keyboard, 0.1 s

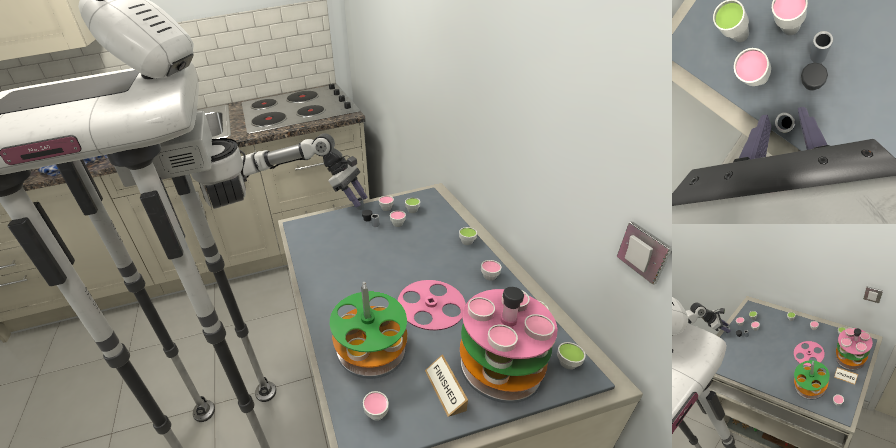R -3 763 1205, 46 84 -29, -52 0 -85, 40. Base. Camera 808, -7 58 81, 99 11 0

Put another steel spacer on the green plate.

> f2 x40
